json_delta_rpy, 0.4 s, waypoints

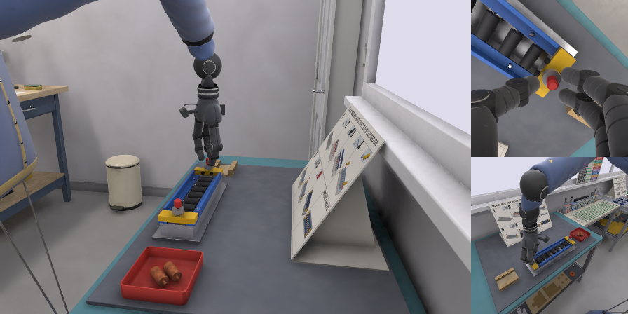R 674 117 111, 0 6 -100, -36 93 6, 25, tips 0 -24 177, 15 24 178, -15 23 178. Base. Camera 665 -941 442, 8 95 -30, 100 -8 1

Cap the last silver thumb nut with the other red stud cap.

{"arm": {"position": {"x": 0.2, "y": 0.2, "z": 38.3}, "rotation": {"roll": -3.5, "pitch": 0.3, "yaw": 0.0}, "grip": 0.39, "thumb": {"thumb_x": 0.0, "thumb_y": -18.3, "thumb_z": 0.1}, "index": {"index_x": 0.0, "index_y": 16.1, "index_z": -0.1}, "middle": {"middle_x": 0.0, "middle_y": 16.5, "middle_z": 0.0}}, "base": {"forward": 0.1, "left": 0.0, "turn_left": 0.0}}
